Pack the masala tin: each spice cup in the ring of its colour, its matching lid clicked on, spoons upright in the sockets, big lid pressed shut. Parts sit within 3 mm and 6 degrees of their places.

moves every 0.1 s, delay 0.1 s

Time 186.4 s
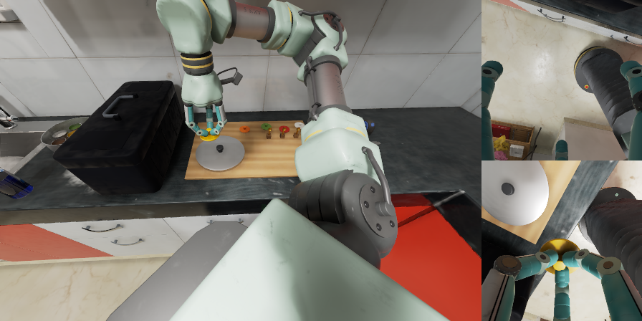C548 R478567338500600500505500400009t500486645i508505644m488507645e543523359 L375527278500600500567500574142t500582647i571459647m429459647e394492214 E452548

hold
B502502500
B507506500
B512510500
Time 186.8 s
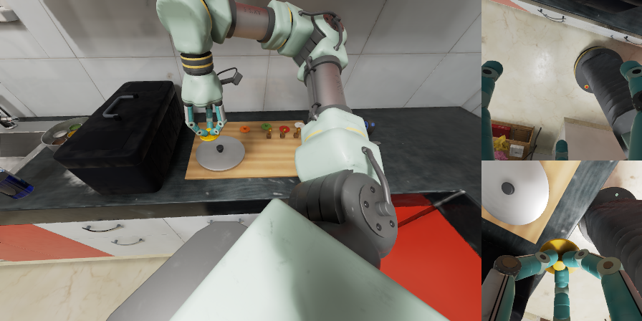C548 R478567338500600500505500400009t500486645i508505644m488507645e542524359 L374527278500600500567500574142t500582647i571459647m429459647e393492214 E452548

R497499498500500500500 B517514500
B522518500
B527523500
B531526500
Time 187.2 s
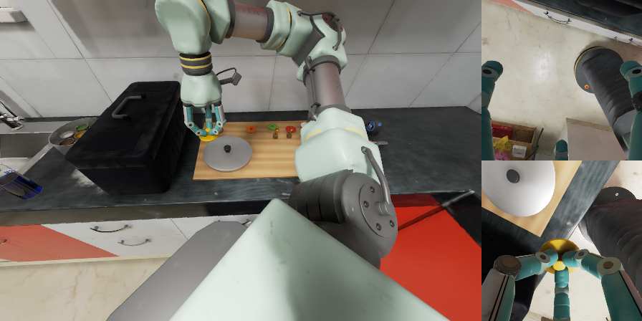C548 R478567338500600500505500400009t500486645i508505644m488507645e542524359 L374527278500600500567500574142t500582647i571459647m429459647e393492214 E452548

Rt500517490i483491488 B534529500
B538533500
B542536500
B546538500
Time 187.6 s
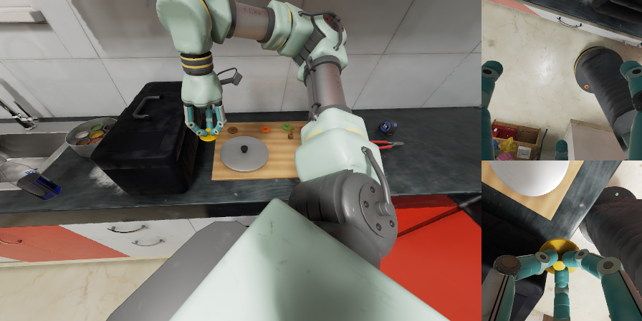C548 R478567338500600500505500400009t500486645i508505644m488507645e542524359 L374527278500600500567500574142t500582647i571459647m429459647e393492214 E452548

R498499499t500518490i482490488m520482484 B549541501
B551544501
B553545500
B555546500
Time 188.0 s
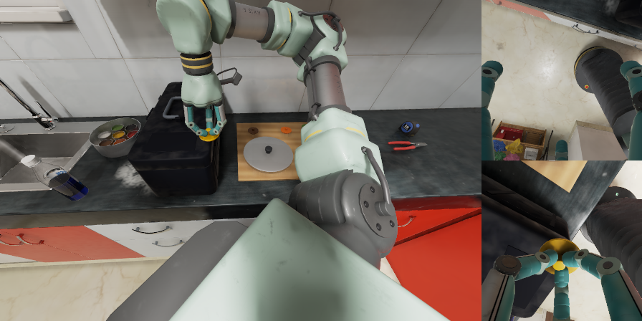C548 R478567338500600500505500400009t500486645i508505644m488507645e543524359 L374528278500600500567500574142t500582647i571459647m429459647e394492214 E452548

B556547500
Ri483491488m519482484 B557548500
B557548500
B557549501
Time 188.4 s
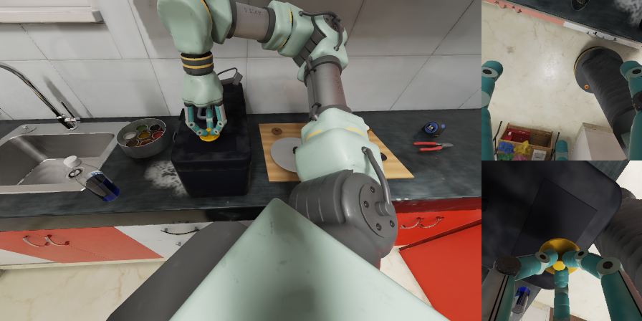C548 R478567338500600500505500400009t500486645i508505644m488506645e543524359 L375527278500600500567500574142t500582647i571459647m429459647e394492214 E452548

Ri484491489m519482485 B556548501
B556547500
B554546500
B553545500
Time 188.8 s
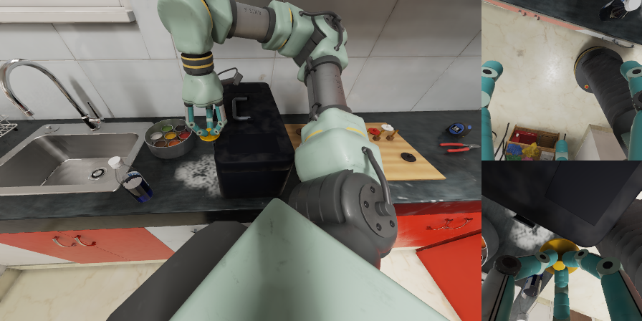C548 R478567338500600500505500400009t500486645i508505644m488506645e544524359 L375527278500600500567500574142t500582647i571459647m429459647e395492214 E452548

B550542500
B548540500
B544538501
B541535500
